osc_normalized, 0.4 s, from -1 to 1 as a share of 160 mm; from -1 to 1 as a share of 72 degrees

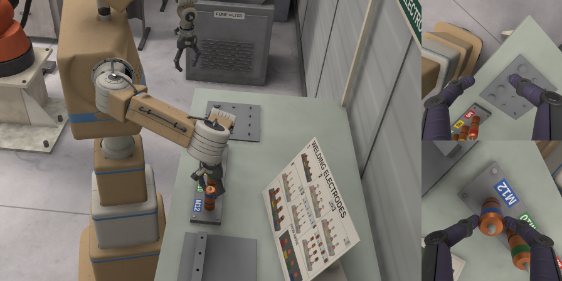R 300 -289 97, 0 0 -100, -55 83 0, 31, tips 0 -24 145, 0 23 146. L 309 298 221, 0 0 -100, 89 45 0, 49, tips 0 33 146, 0 -33 147. Base. Camera 69 -1307 1245, 16 73 -66, 98 -18 4

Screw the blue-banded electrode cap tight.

[0.000, 0.000, 0.000, 0.000, 0.000, 0.000, 0.29, 0.000, -0.193, 0.055, 0.000, 0.250, 0.081, 0.000, 0.000, 0.000, 0.000, 0.000, 0.000, 0.21, 0.000, 0.000, 0.000, 0.000, 0.000, 0.000, 0.000, 0.000, 0.000]
